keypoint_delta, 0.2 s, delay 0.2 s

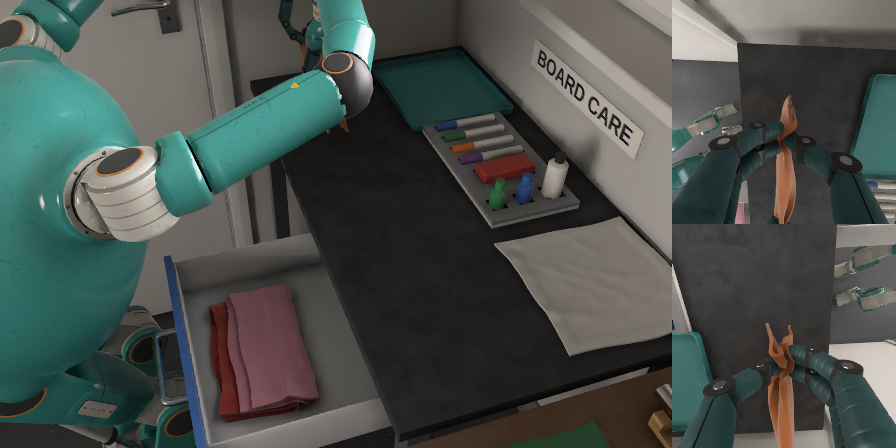R -18 680 1128, -1 100 0, -95 -1 -30, 3, tips 0 -10 143, 12 11 145, -12 11 145. L -76 659 1311, 0 100 -2, 96 1 29, 0, tips 0 7 143, 12 -8 145, -12 -8 145. Base. Camera 1622, -1 68 73, 100 1 0

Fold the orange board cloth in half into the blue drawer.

R500499497496500500504501503t500518491i500486494m500485494 L500499497500499502500499502t500483491i500514494m500512495 B467461451
